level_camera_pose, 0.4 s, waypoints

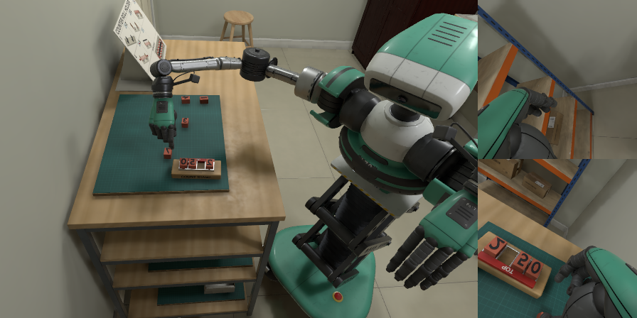R -158 706 776, 11 99 0, 2 0 -100, 29, tips 15 16 124, 16 77 125, 6 44 74, -10 39 64, -21 39 59. L 344 484 281, 0 100 0, 80 0 60, 96, tips 15 12 123, 21 -106 124, 4 -106 125, -13 -107 122, -28 -104 102. Base. Camera 816, 6 71 71, 100 -8 0
R461677444511599500502500400029t500500500i500500500m500500500r500500500l500500500 L586621320500600500580500560096t500500500i500500500m500500500r500500500l500500500 B500500500

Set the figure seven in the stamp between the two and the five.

R454684449500600500503500400029r500501502l500500501
